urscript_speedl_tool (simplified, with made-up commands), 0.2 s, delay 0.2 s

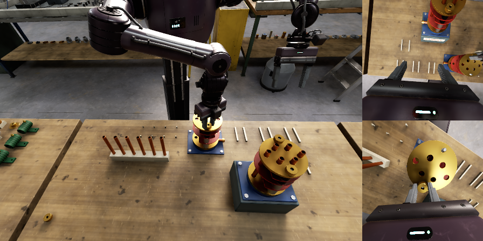R 88 539 456, 0 100 0, 87 0 50, 27. L 364 387 506, -2 92 -39, -100 0 5, 82. Base. Camera 736, -3 75 67, 100 4 0

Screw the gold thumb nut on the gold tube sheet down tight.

right: speedl(in_tool([-0.004, 0.001, -0.001, 0.00, 0.01, -0.56]), a=5)
right: rq_move(165)
left: speedl(in_tool([0.001, -0.001, 0.001, 0.00, 0.00, 0.00]), a=5)
left: rq_move(64)
set_base([0.000, 0.000, 0.00])
